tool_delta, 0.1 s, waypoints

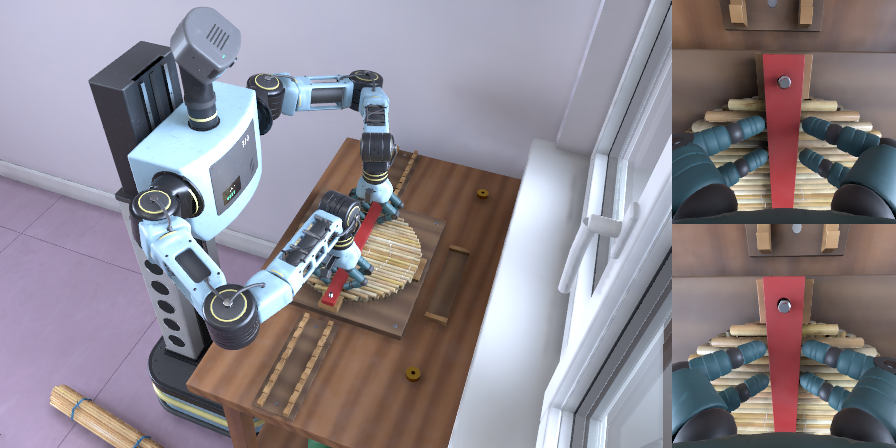R 16 1034 864, 2 100 -1, -93 3 37, 31, tips 19 -23 109, 19 24 109, -19 24 109, -19 -23 109. L 100 1034 1073, 2 100 -1, 93 -2 -37, 31, tips 19 23 109, 19 -25 109, -19 -24 109, -19 23 109. Base. Camera 1048, 0 70 71, 100 -1 0

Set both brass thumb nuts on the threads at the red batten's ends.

R500500490499499500501t500500500i500500500m500500500r500499500 L500500485498501500501t500501500i500500500m500500500r500500500 B501500500
